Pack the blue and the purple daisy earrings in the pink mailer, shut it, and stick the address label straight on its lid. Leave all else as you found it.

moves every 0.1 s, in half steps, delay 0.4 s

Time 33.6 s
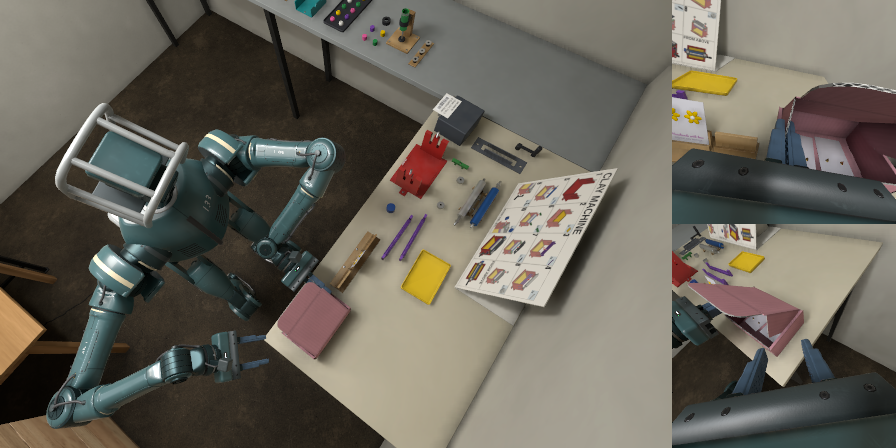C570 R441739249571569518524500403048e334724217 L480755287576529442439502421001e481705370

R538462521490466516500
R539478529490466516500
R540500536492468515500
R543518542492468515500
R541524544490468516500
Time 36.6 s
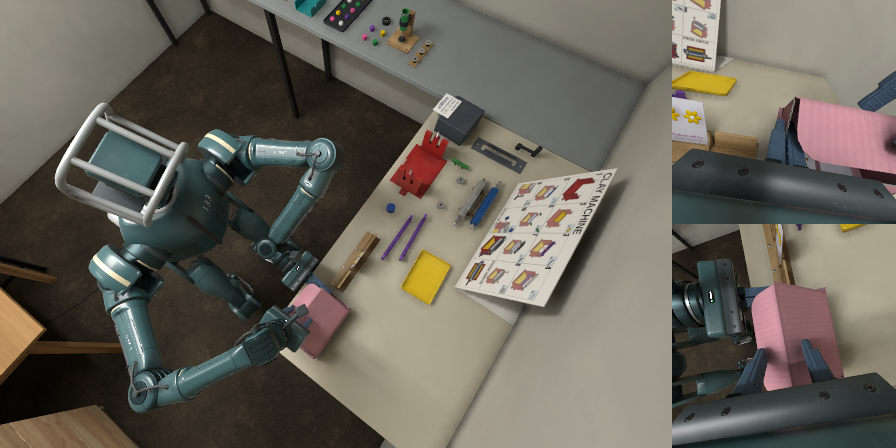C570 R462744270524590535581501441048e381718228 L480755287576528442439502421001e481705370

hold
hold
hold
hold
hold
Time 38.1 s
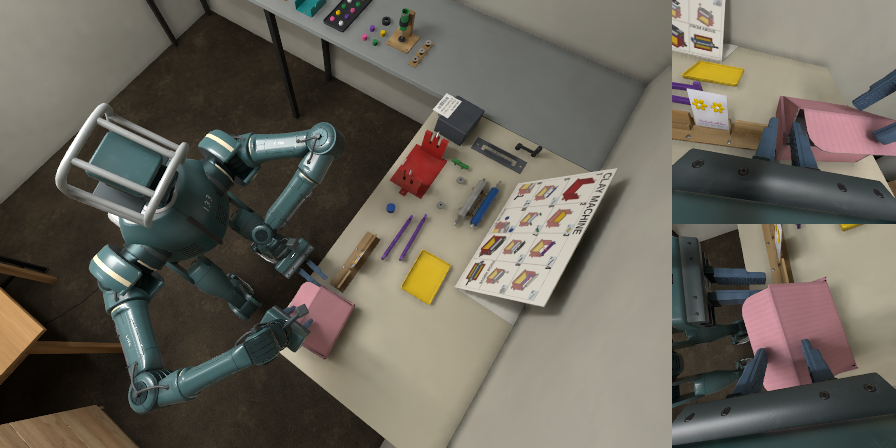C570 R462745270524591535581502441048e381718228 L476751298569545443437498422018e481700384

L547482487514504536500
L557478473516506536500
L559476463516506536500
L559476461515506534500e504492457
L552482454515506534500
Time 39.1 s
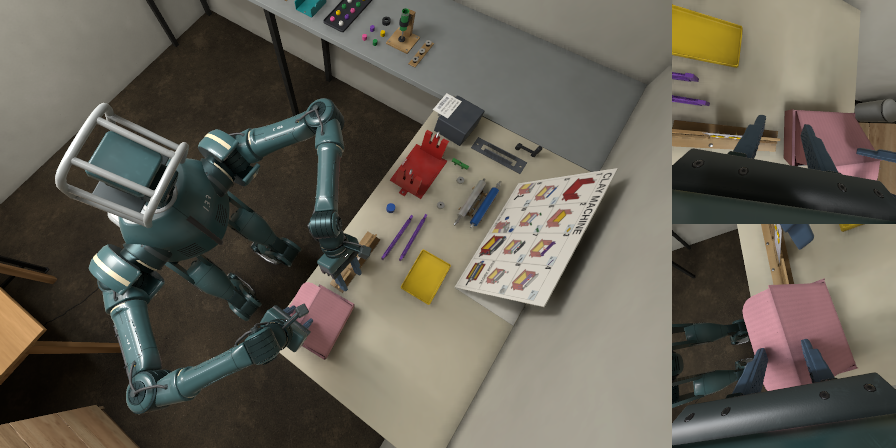C570 R462744270524591535581501441048e381717228 L497742293522587456437478425050e480698394

L482546408510504527500
L482548420507502521500
L481550438504500514500
L479554457503500508500
L479552471
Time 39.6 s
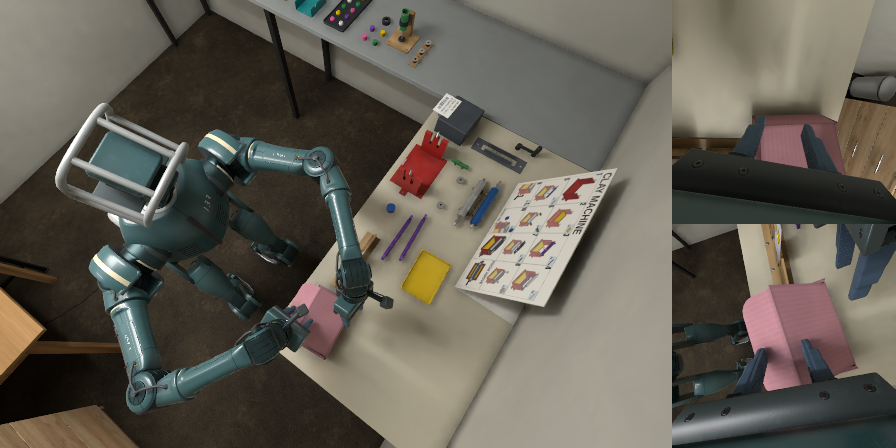C570 R462744270524591535581501441048e381717228 L496751269493594466442468425050e479705363

L483548478
L488534486
L495516493
hold
hold
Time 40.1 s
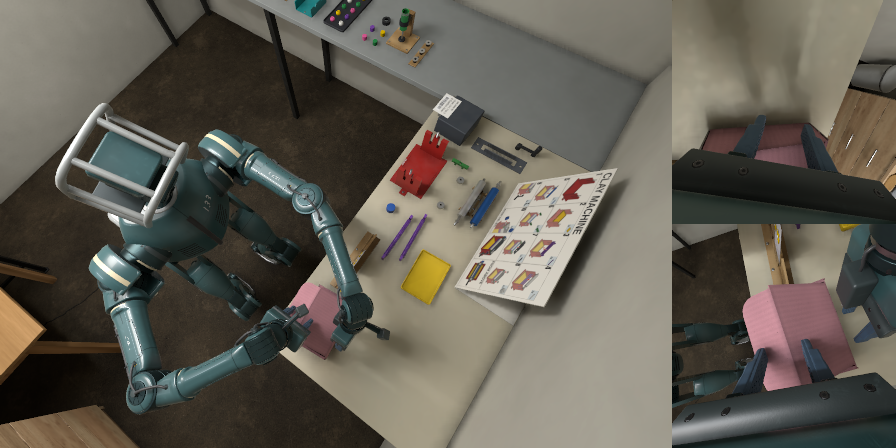C570 R462744270524591535581501441048e381717228 L490766256483594470444466424050e470717341

hold
hold
hold
hold
hold
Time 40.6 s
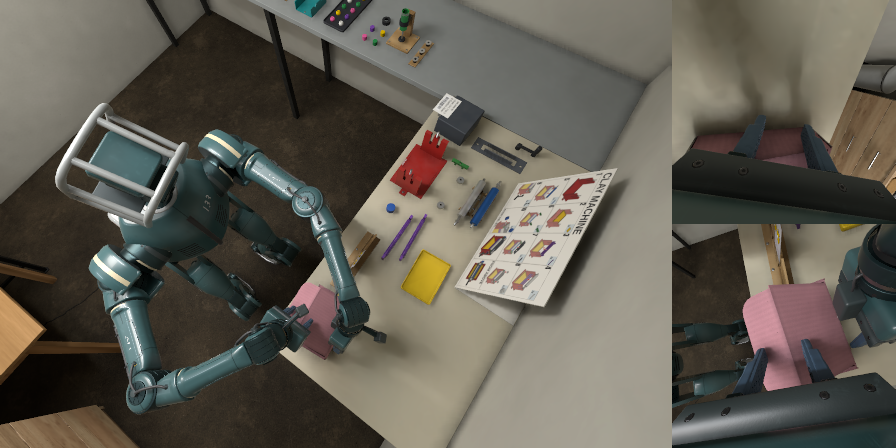C570 R462744270524591535581501441048e381717227 L489768255484594470444466424050e470718341

hold
hold
hold
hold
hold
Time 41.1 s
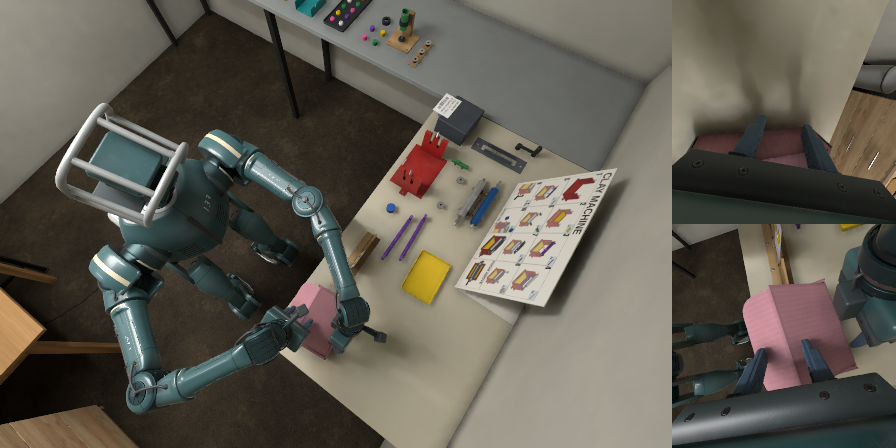C570 R462744270524591535581501441048e381717227 L489768255484594470444466424050e470718341

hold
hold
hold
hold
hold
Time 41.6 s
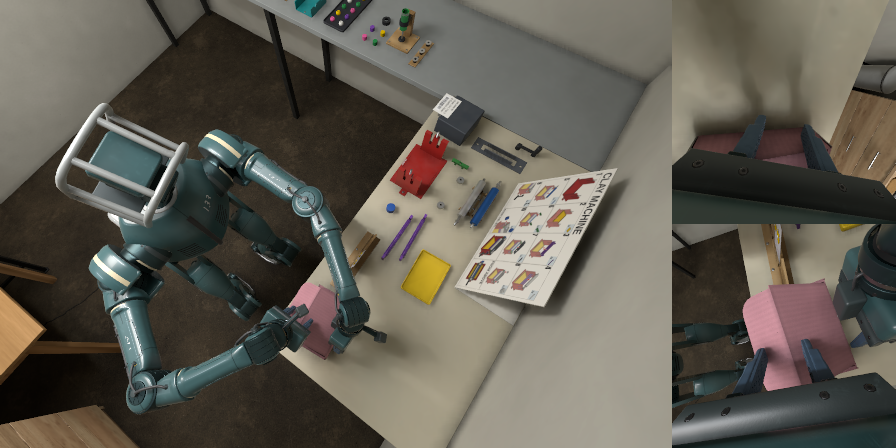C570 R462744270524591535581501441048e381717227 L489768255484594470444466424050e470718341

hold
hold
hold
L498500512500494500500
L495498523500486500500
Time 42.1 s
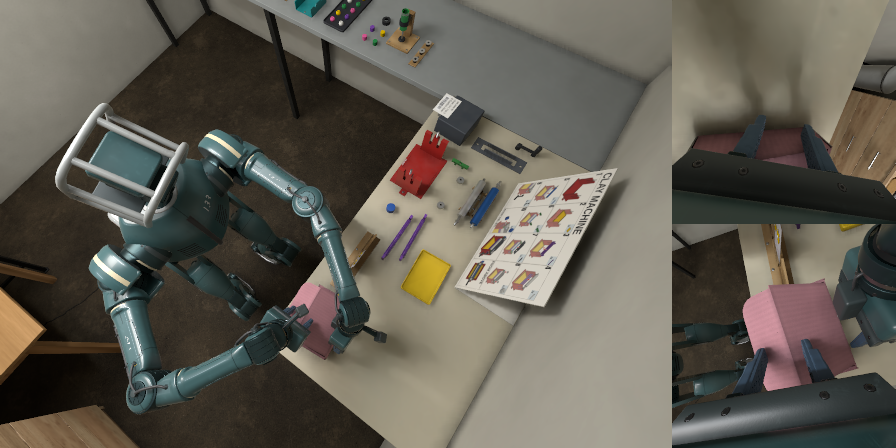C570 R462744270524591535581501441048e381717227 L489768255484594470444466424050e470718341

L496498529500484500500
L495498523500486500500
R502506500497494494500 L498500514
R504512499495488491500
R506514497492484489500
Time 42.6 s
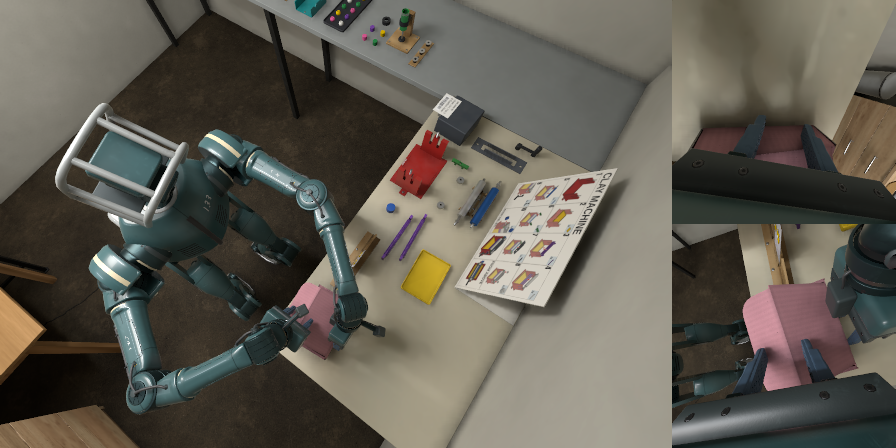C570 R462744270524591535581501441048e381717227 L488767259486594468450466420050e474716347

R506512497490486487496 L498500500
R506510497487492480500
R506510497486498474494
R504510497485500470500
R504510497483500470495
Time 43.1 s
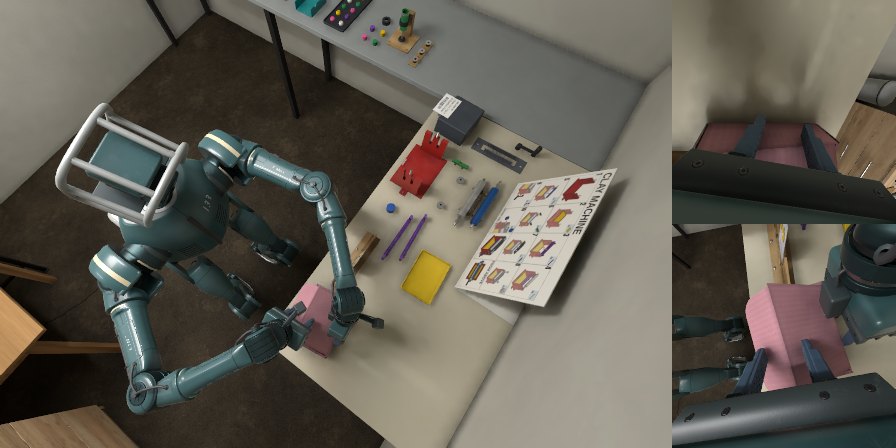C570 R463747270528590533586492449047e380719227 L488767260487594468453466418050e475715350

R504508497484500472497
R504508497486500476497
R504504497489500481496
R506500497492500485496
R504502499491500483500
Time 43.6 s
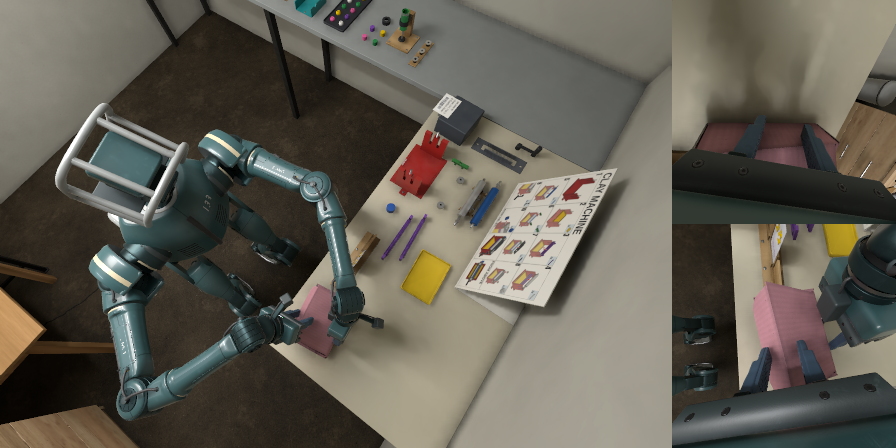C570 R464749269549585521581464454038e373721223 L488767260487594468453466418050e475715350

R502504500489500479500
R498510502492500485500
R496516503495500491500
R496520503497500492500
R496518503
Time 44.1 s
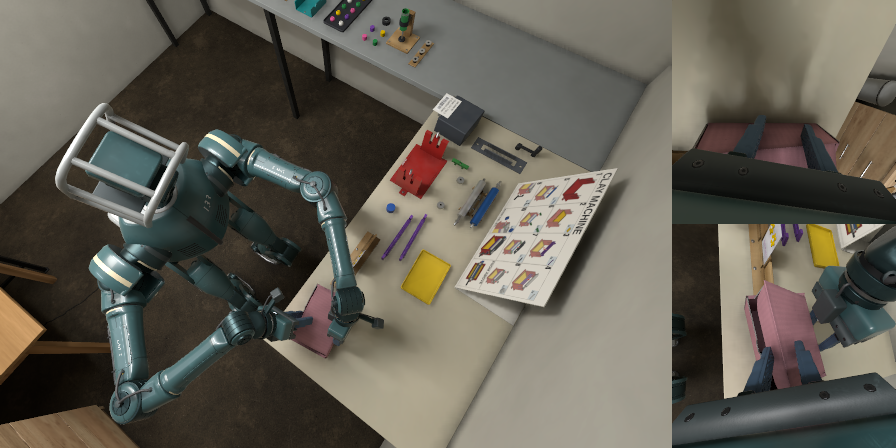C570 R465750269563577513574447458030e369723221 L488767260487594468453466418050e475715350

R498514500503500506500
R498510500506500515500 L500498500
R500506500509500519500 L507492495
R500506500511500521500 L517484491500500500492
R498508500514500526500 L522478497
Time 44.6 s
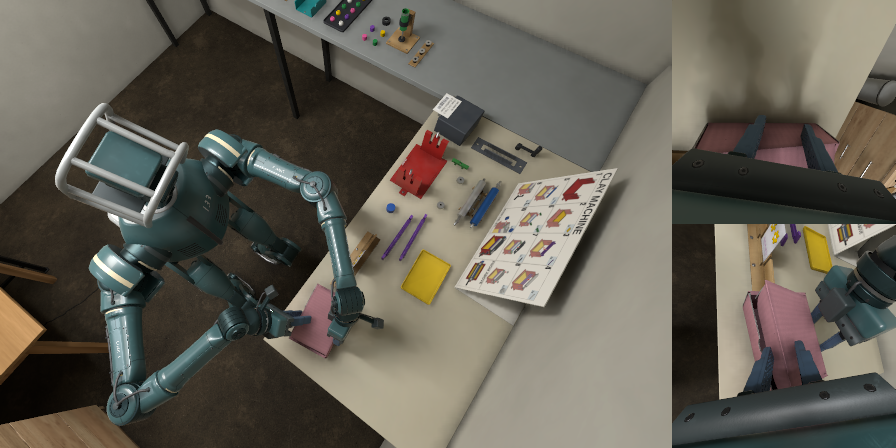C570 R463753269567573511570441460031e366725220 L488767260488594468453466418050e475715350

R496508503517500530500 L525478504
R496508503519500534500 L526476512
R498510502519500534500 L527476516
R498510502517500534500 L528476524
R498510502517500534500 L529476530
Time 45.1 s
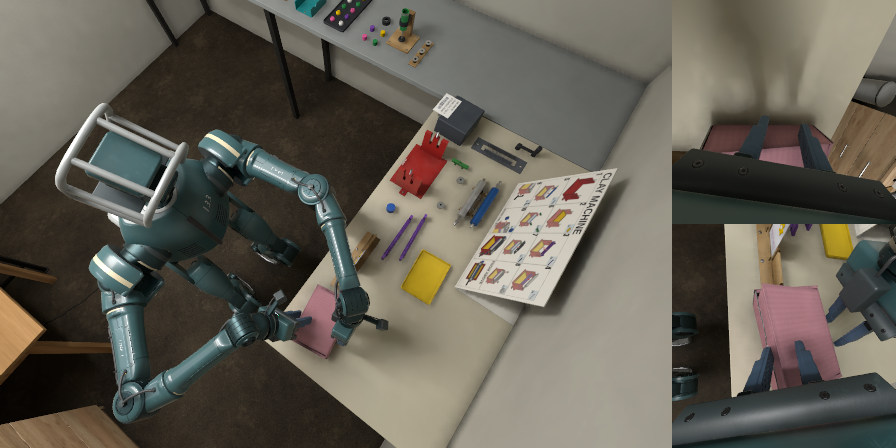C570 R463755270550584520581463454030e372724222 L492763260487594468453466418042e474714348

R500510500519500534500 L529476530
R500510500519500532500 L524478527
R500510500514500526500 L522482525
R502506500511500521500 L519484521
R502504500 L512490512
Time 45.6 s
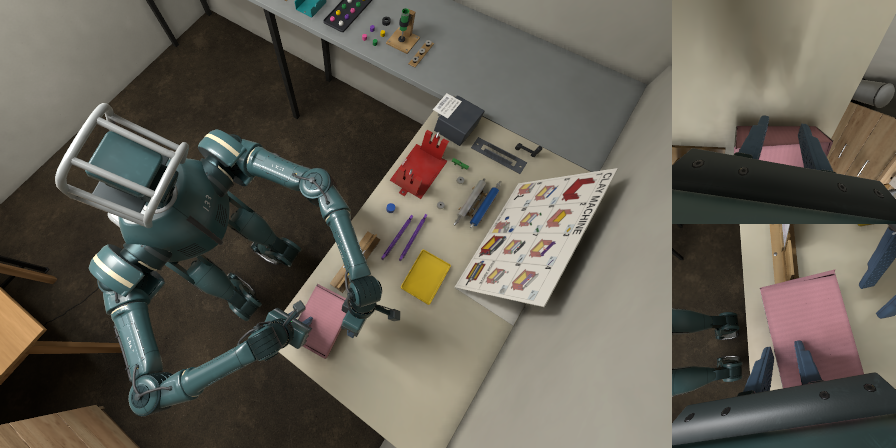C570 R462757270523591536587498450030e381724227 L499757266487594468453466418042e476712352

R500502500503500504500
hold
L500500500
hold
hold
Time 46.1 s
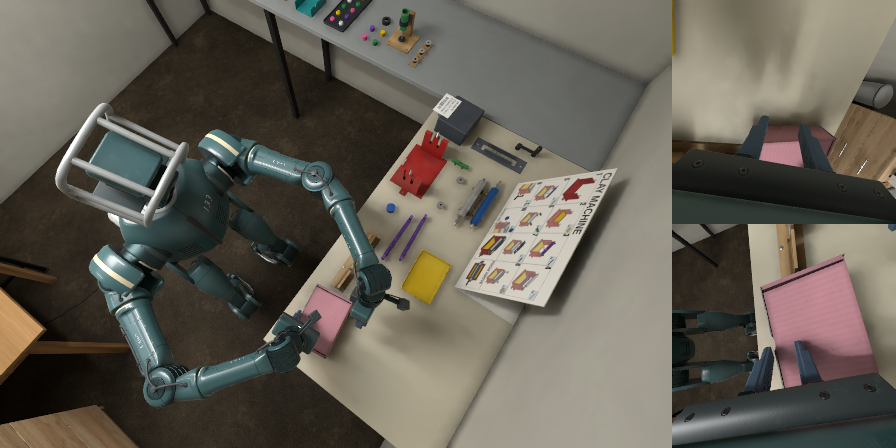C570 R462758270509589544586516451030e386725230 L503754271487594468453466418042e477710355

hold
hold
hold
hold
hold
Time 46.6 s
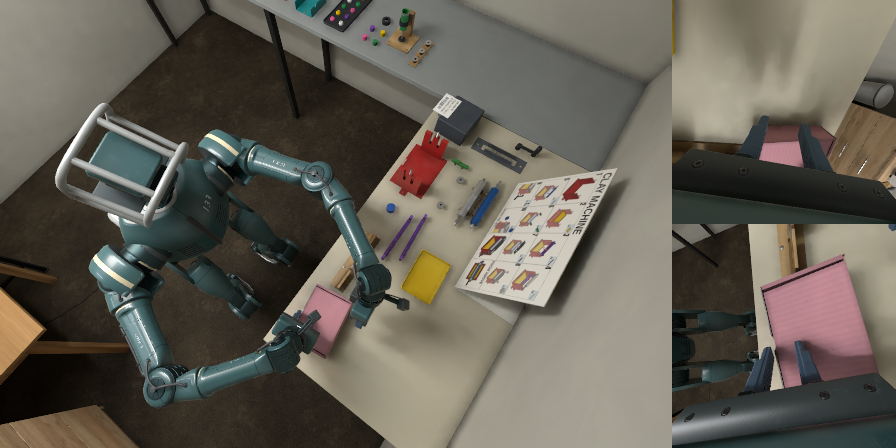C570 R462758270509589544586516451030e386725230 L503754271487594468453466418042e477710355

hold
hold
hold
R500498500 L502498502
R502480498 L507484509499506494500
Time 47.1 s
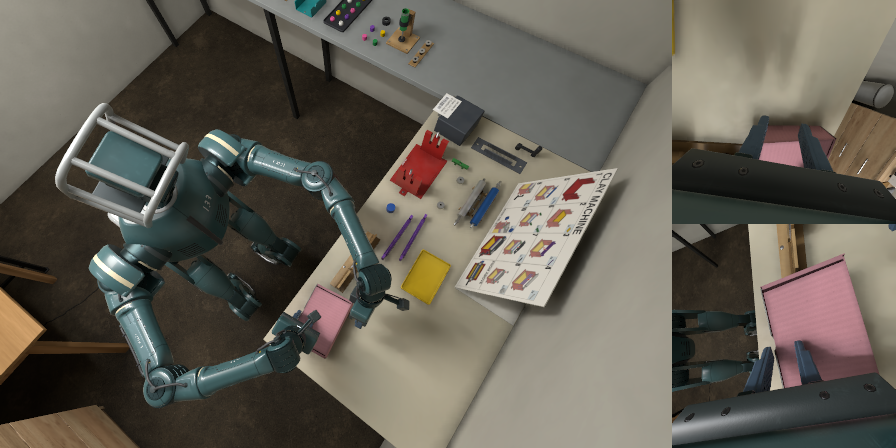C570 R462758270509589544586516451030e386725230 L503754271487594468453466418042e477710355

R501458496500500498480 L515468520498514488500
R502442486499500494500 L525452531497522480500
R503440469499500490500 L532446538496526476500
R505440455498498486500 L532440540496528474500
R506438448500498484500 L533438542496530474500e502464542
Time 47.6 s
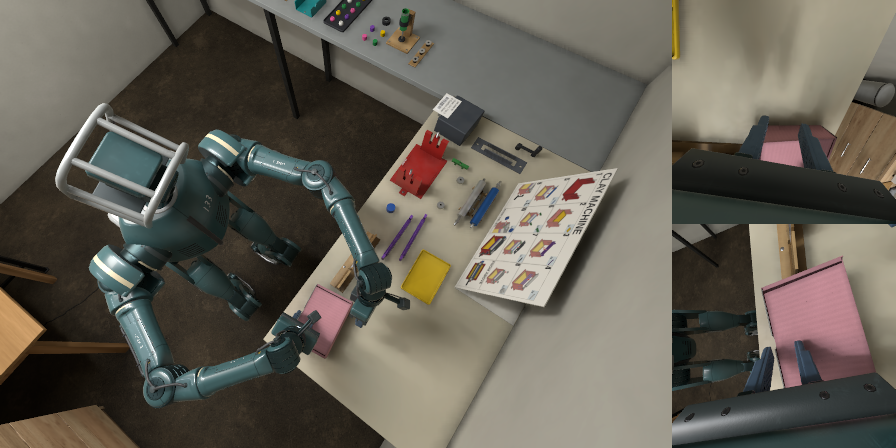C570 R462756270509589544586516451030e386725230 L504752272489594468450467420042e477710355

R506438446499498482500 L533436542496530474500
R506442448497498482500 L532440540496530474500
R506452457498498486500 L532444540496530474500
R506466471499498490500 L532452538496530474500
R504484485 L530462536496528474500
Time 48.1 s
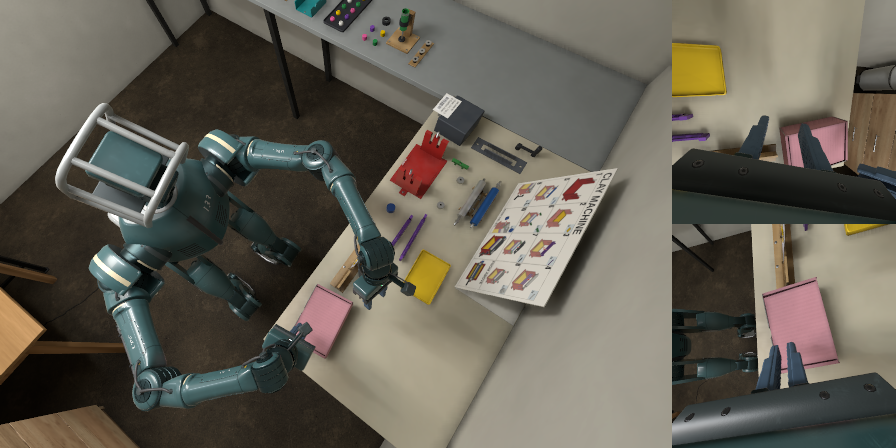C570 R463738259520588544588504452010e383717229 L513735283503594466424480438042e478700367

L527472534496528474500
R500500500 L527484532496530474500
L527492530496530474500
L527498530496528474500
L525500531496528474500
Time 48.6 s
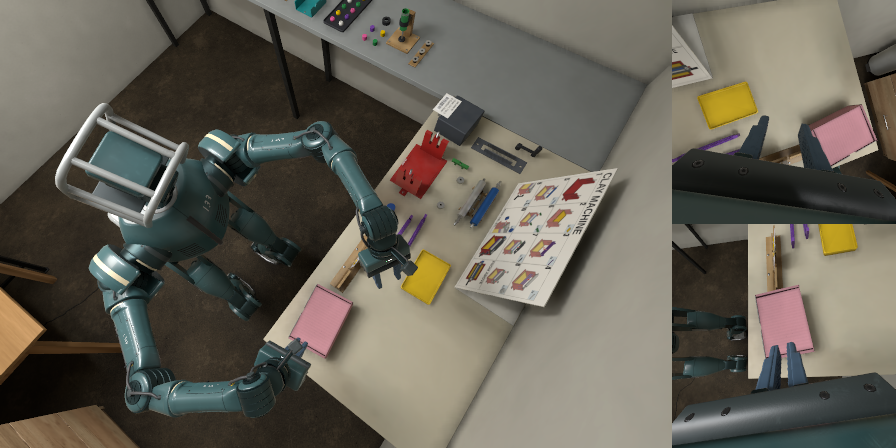C570 R464730252526587543588497453010e382714229 L521723293516590460408499462042e479697378

L525502529496530474500
L523500529496530474500
L525500529496530474500
L523500529496528474500
L525500529496528474500
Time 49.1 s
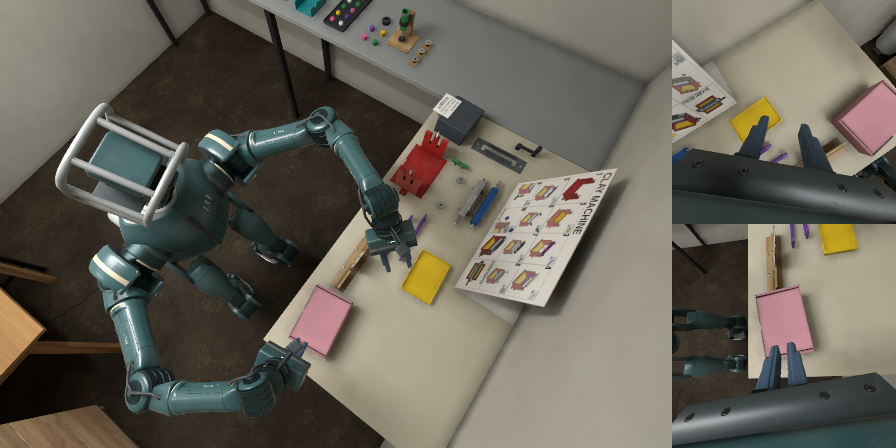C570 R464730252526587543588497453010e382714229 L527722301525584451403521487042e481700391

L523498529496530474500
L523500529496530474500
L523500529496530474500
L523500529496530474500
L521498529496530472500
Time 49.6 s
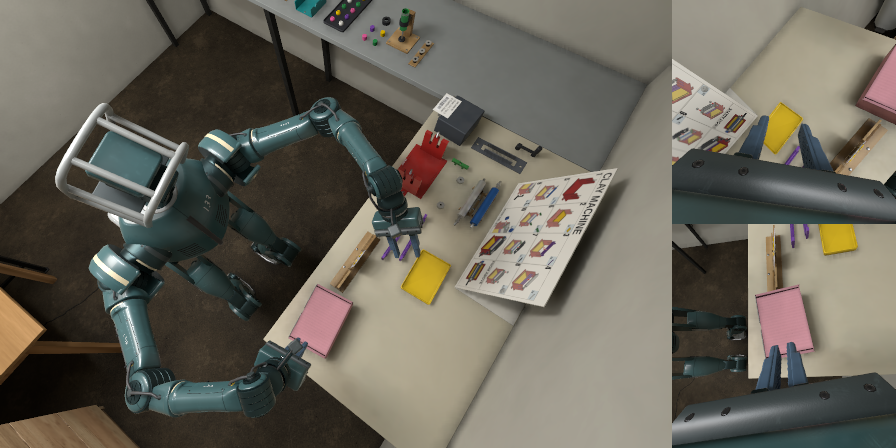C570 R464730252526587543588497453010e382714229 L533722308530576442410542509042e482704400

L521500529496530472500
L521500529496530474500
L523500529496528474500
L523498529496528474500
L521498531496530474500
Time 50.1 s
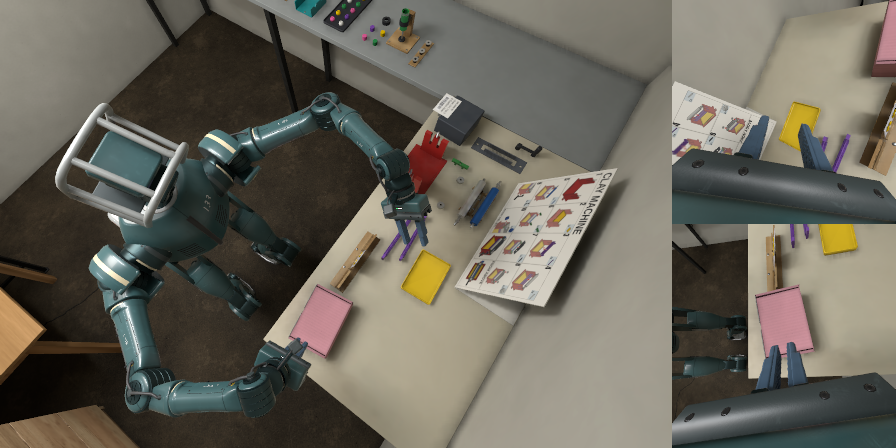C570 R464730252526587543588497453010e382714229 L539722316530566432428563530042e481710409

L521500529496530474500
L521500529496530472500
L519500530496530472500e501508506
L519500530496530474500
L519500530496530474500
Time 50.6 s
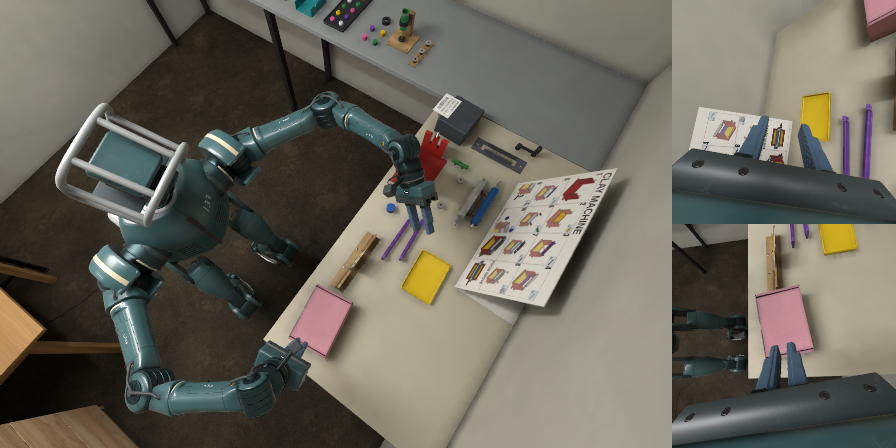C570 R464730252526587543588497453010e382714229 L545721325524557421458579544042e481717416

L521500529496530472500
L518500528496528474500
L514500524497524478500
L511500519500518484500
L505500509500510490500
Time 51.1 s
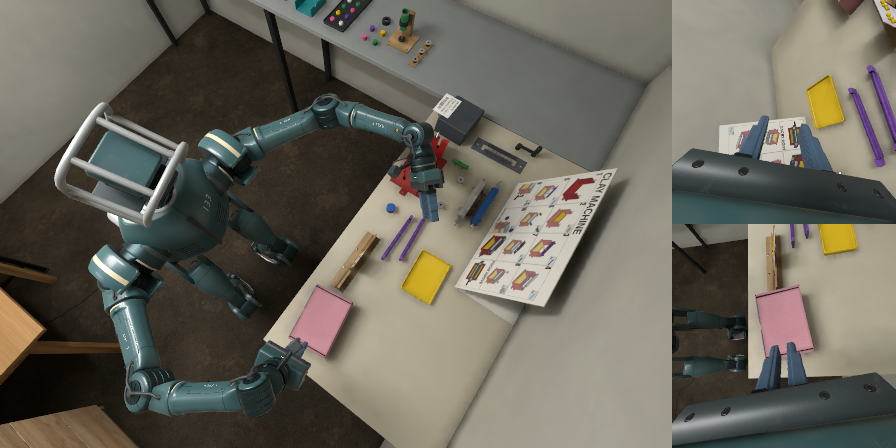C570 R464730252526587543588497453010e382714228 L549721332516549414487587548042e481719416

L502498502
hold
hold
hold
B500502502
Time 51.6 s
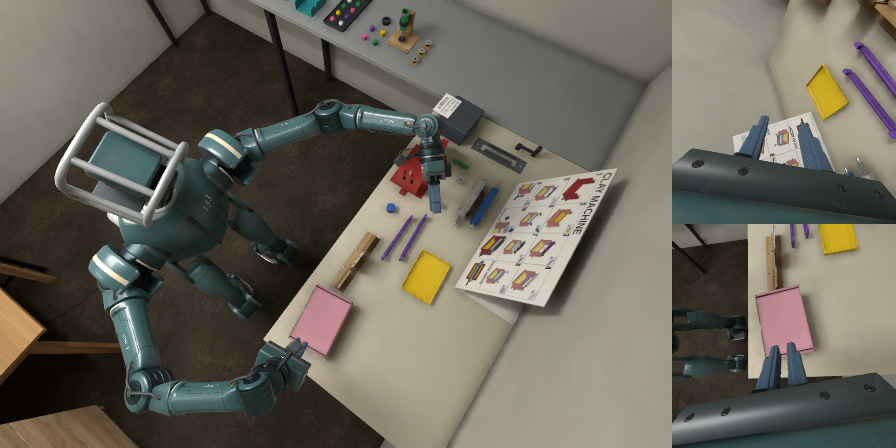C570 R464730252526587543588497453010e382714228 L552721336509546412508588547042e482721412

B501505505
B502510509
B503515513
B503520517
B504524521
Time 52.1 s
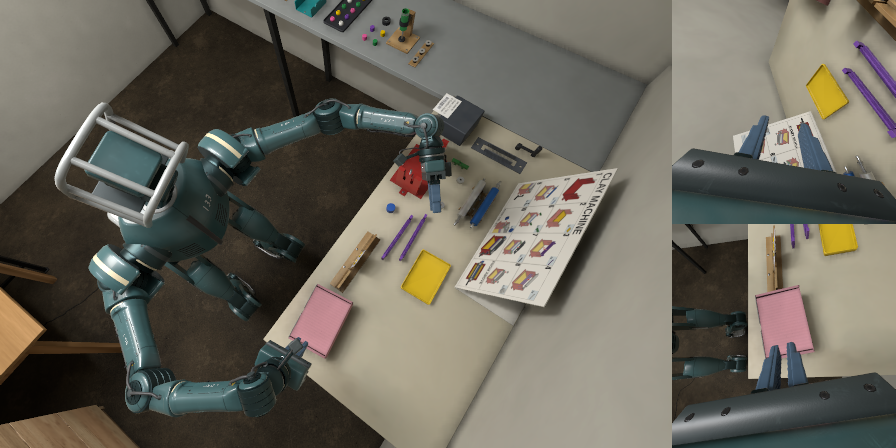C570 R465730253526587543589497454010e382714229 L553721337509546412508588547042e482720413

B504527525
B505530528
B505533530
B506536532
B506538534
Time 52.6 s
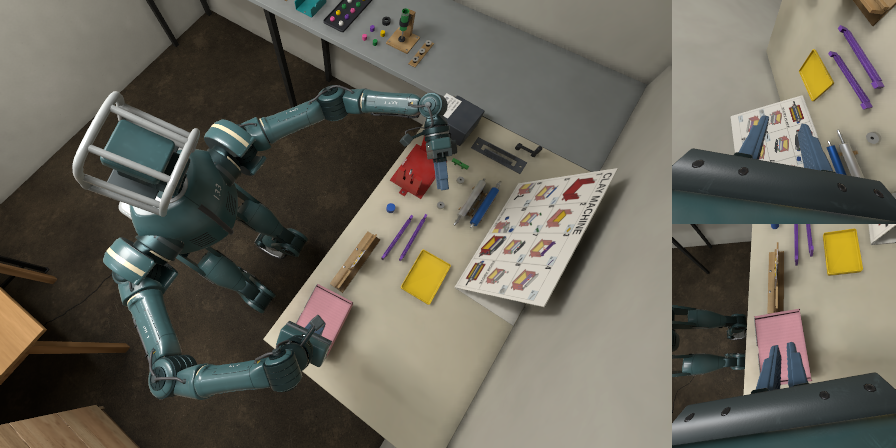C570 R477730266523587544591497459010e394714236 L560721356515546412505588547042e485720425

B506538535
B505538535
B505539535
B506538534
B506537533
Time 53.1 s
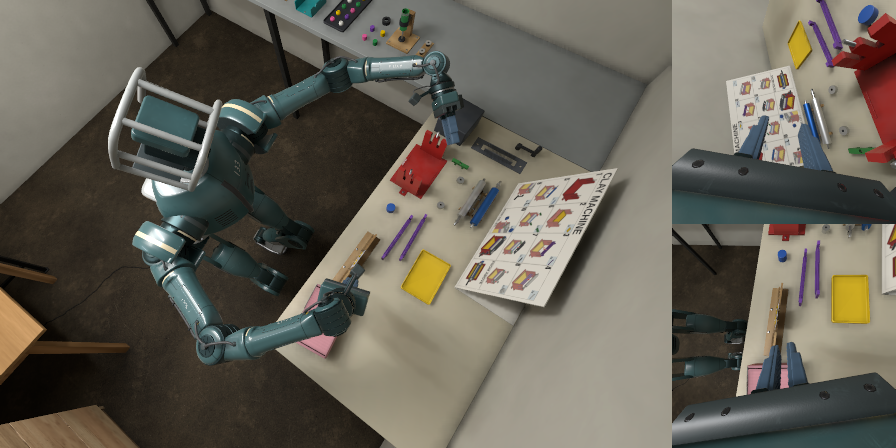C570 R501730296517587547596497471010e424714257 L571721396526546415499588547042e488720457

B506535532
B505533530
B504530527
B504526524
B504522520
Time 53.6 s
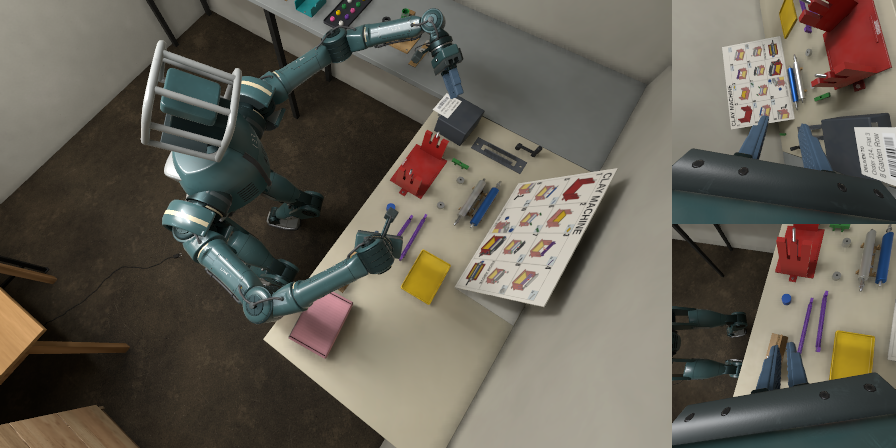C570 R520730328511587549599497483010e449714280 L577721436536546419493588547042e487720486

B503519517
B502515513
B502510509
hold
L500500498
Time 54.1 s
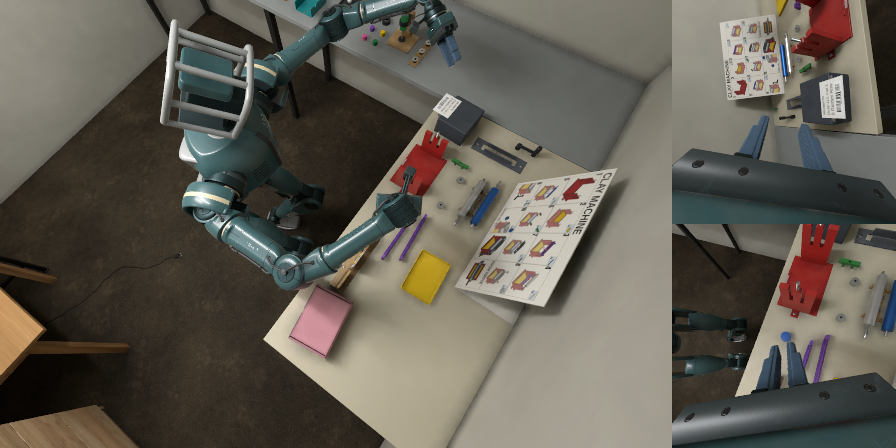C570 R530730351507587549600497492010e463714297 L578721463543546422489588546042e484720506

hold
hold
hold
hold
hold
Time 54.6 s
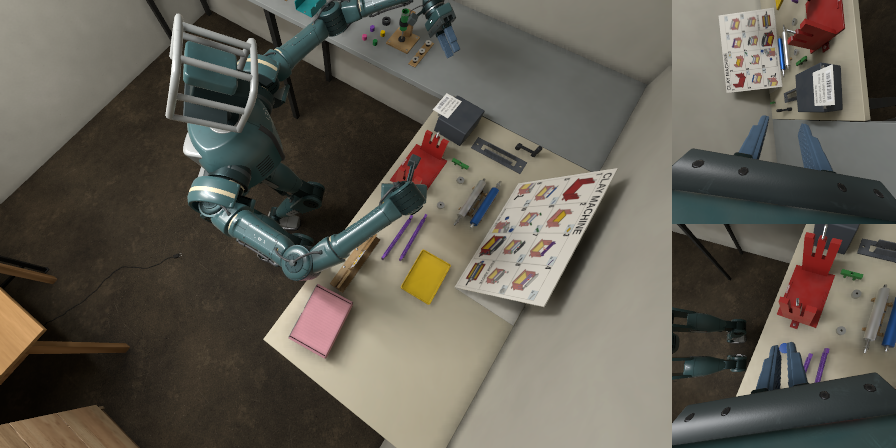C570 R531730355506587549600497493010e466714301 L578721468544546423489588546042e483721509

hold
hold
hold
hold
L497522496
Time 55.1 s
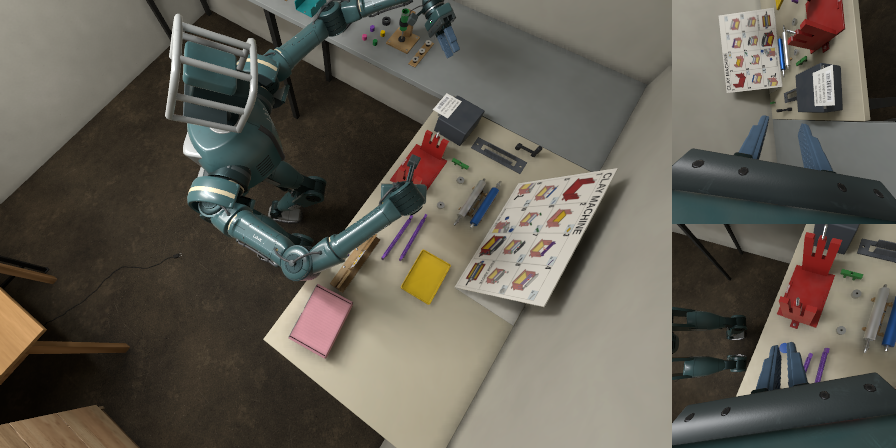C570 R531730355506587549600497493010e466714301 L578721468544546423489588546042e483721509

L497548492
L495572491
L494580489498502500500
L494586487
L494582489
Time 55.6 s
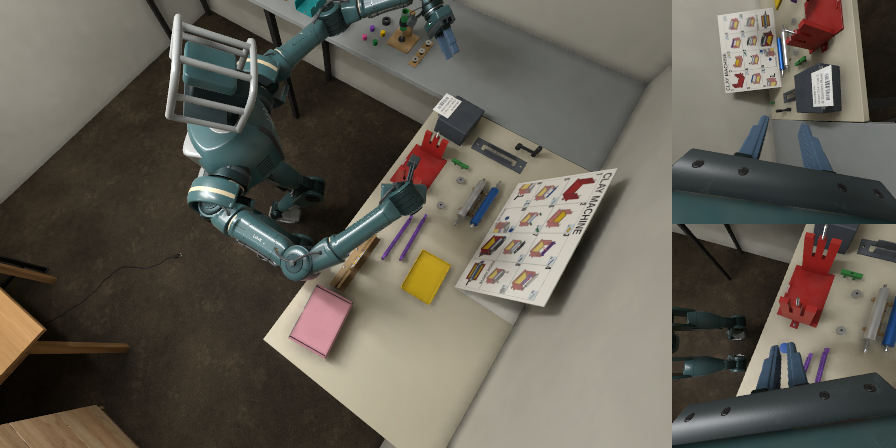C570 R531730355506587550600497493010e466714301 L578724468544546423489588546042e483721510

L495566491
L495546493
L497524496
hold
hold
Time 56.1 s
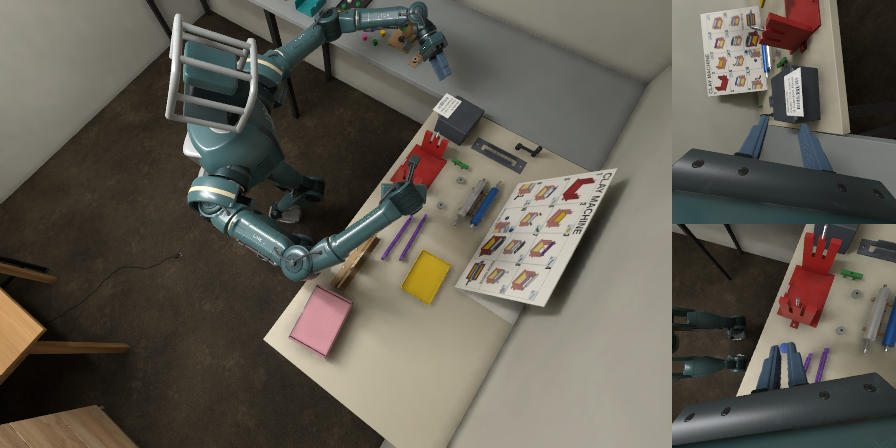C570 R532730355506587549600497493010e466714301 L576746465543546422489588546042e479732514

hold
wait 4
L508510487
L514516474
L517520467
L516516469
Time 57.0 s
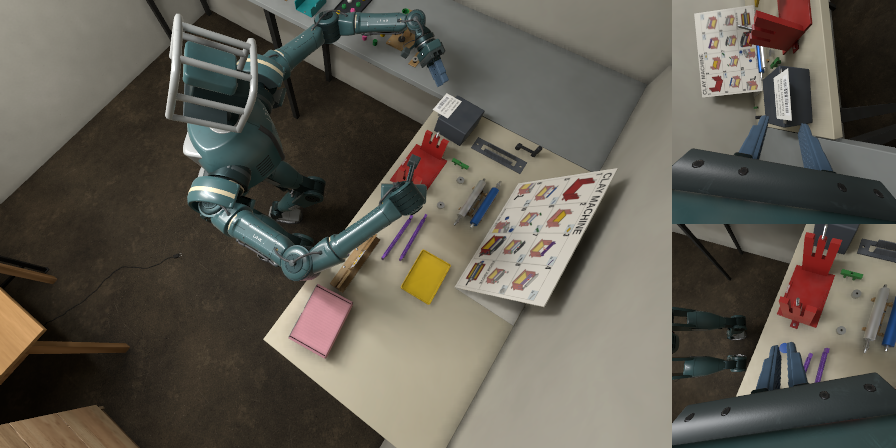C570 R532730355506587549600497493010e466714301 L576749464543546422489588546042e478733515

L514514474
L511510478
L506506485
hold
hold
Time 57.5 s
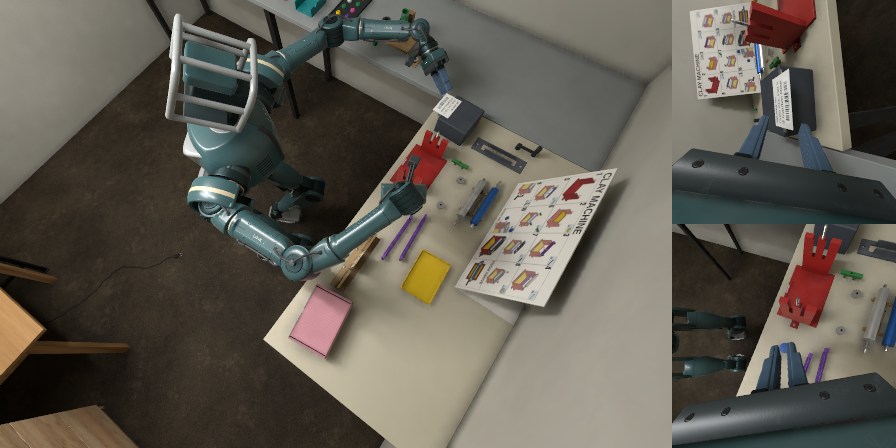C570 R532730355506587549600497493010e466714301 L580753458543546422489588546042e482734511

L500498502500500500460
L500498502500500500460
L500500500500500500460
L500500498500500500467
hold
hold
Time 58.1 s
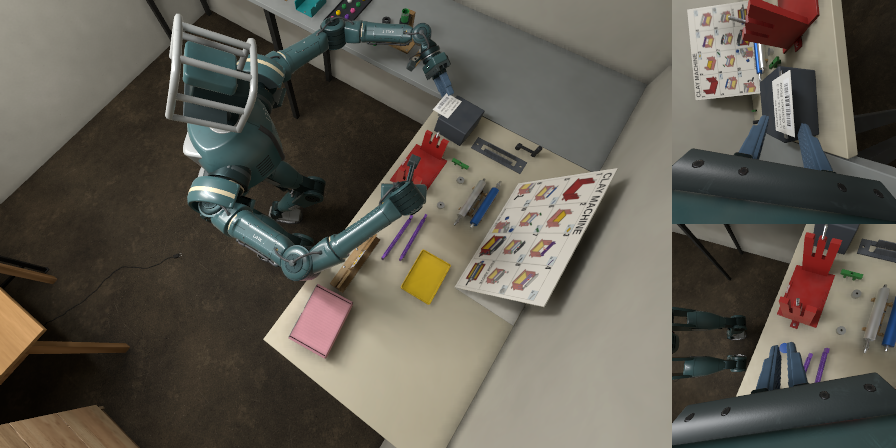C570 R532730355506587549600497493010e466714301 L581754456543546422489588546038e483735509

hold
hold
hold
hold
L502498498516498498500
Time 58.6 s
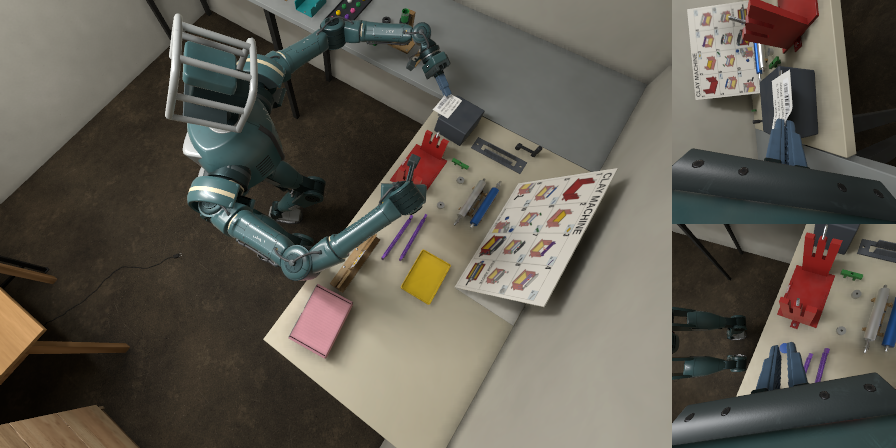C570 R531730356506587549600497493010e466714301 L580754456543546422489588546000e483735510

L501496496530494496500e497466507
L501494496536492495500
L499494496535490493500
L498494498535490493500
L498490500531492493500
L495478505517496495500
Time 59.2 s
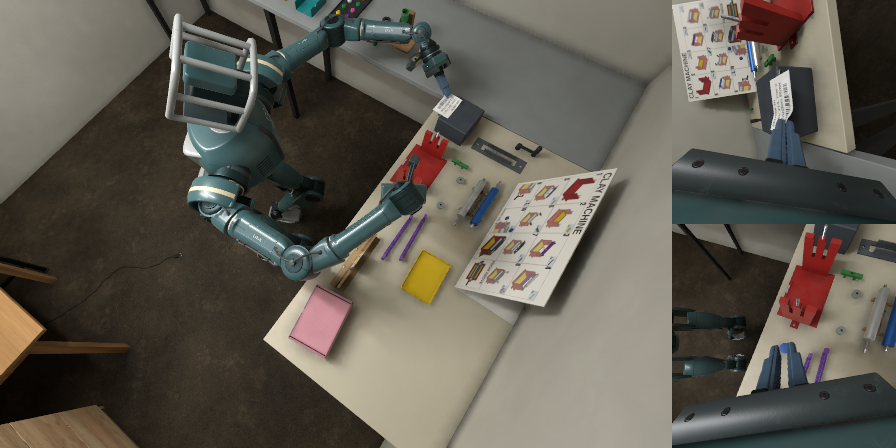C570 R531730355506587549600497493010e466714301 L581753455545553428489583554000e483732510

L487464510504498497500
L479444519496502499500
L470430517491506497500
L465420507488508498500
L459412496486508498500
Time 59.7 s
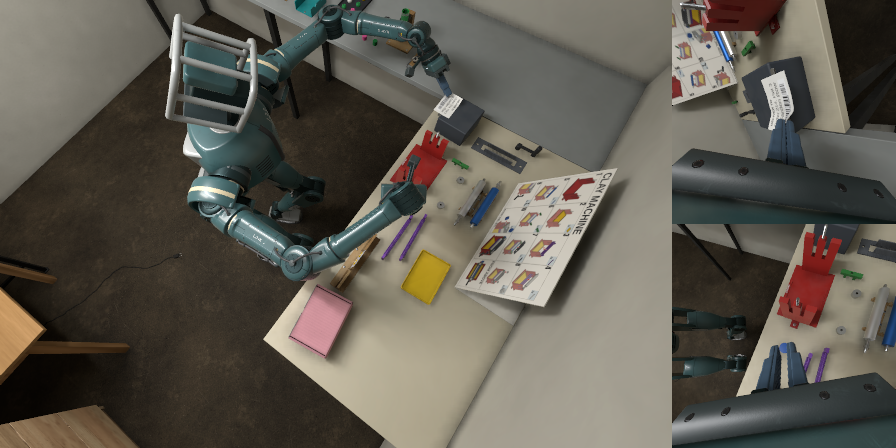C570 R532730355506587550600497493010e466714301 L580750455553567448488566574000e481724512

L456412476485508496500
L456418460487508496500
L464434463490506498500e494484503
L474454474492504499500e492482503
L486476486e494494503
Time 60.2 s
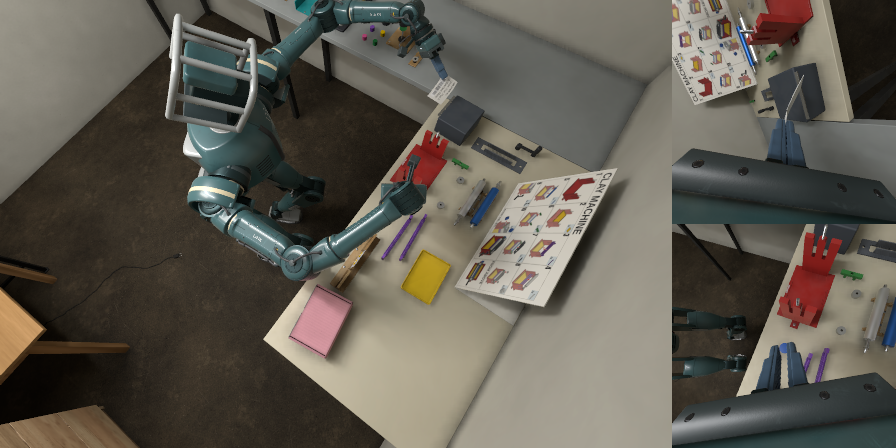C570 R532730355506587549600497493010e466714301 L571730457552560440494573568000e476720516

L495492495498502500500
hold
hold
hold
B499497499
